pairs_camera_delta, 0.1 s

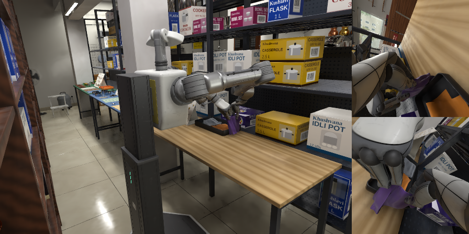R 433 3 1615, 15 94 32, -47 -22 85, 0, tips 17 40 135, 19 56 136, 7 48 68, -11 46 61. L 370 7 1569, 48 73 49, -53 -21 82, 0, tips 17 -39 136, 18 -56 136, 7 -48 68, -11 -46 60. Base. Camera 597, -6 -96 -28

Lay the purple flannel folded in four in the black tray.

R: position x=-8 y=+1 z=+13 rotation rx=+0.1 ry=+0.0 rz=+0.0 thumb thumb_x=+3 thumb_y=+24 thumb_z=-9 index index_x=+3 index_y=-23 index_z=-10 middle middle_x=+0 middle_y=+0 middle_z=+0 ring ring_x=+0 ring_y=+0 ring_z=+0 | L: position x=-8 y=+1 z=+14 rotation rx=+0.1 ry=-0.1 rz=+0.1 thumb thumb_x=+2 thumb_y=-13 thumb_z=-4 index index_x=+2 index_y=+13 index_z=-4 middle middle_x=+0 middle_y=+1 middle_z=+1 ring ring_x=+0 ring_y=+0 ring_z=+0 | base forward=+0 left=+0 turn_left=+0.0
